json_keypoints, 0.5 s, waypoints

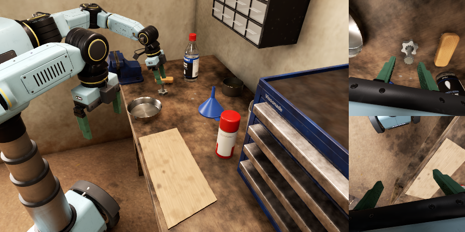R 419 51 251, 0 0 -100, 0 100 0, 110. L 290 577 83, 26 4 -96, -18 98 0, 49. Camera 827 -326 676, -36 70 -61, 89 46 1
{"right": {"points": [418.5, 51.3, 371.0, 418.6, -13.8, 251.0, 418.5, 116.2, 250.9]}, "left": {"points": [258.9, 571.7, 198.5, 283.9, 610.8, 82.7, 296.5, 543.2, 83.0]}}

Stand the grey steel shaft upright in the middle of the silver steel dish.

{"right": {"points": [418.6, 51.1, 371.0, 418.6, -13.9, 251.0, 418.5, 116.1, 251.0]}, "left": {"points": [265.8, 577.7, 158.6, 290.8, 616.9, 42.7, 303.5, 549.3, 43.0]}}
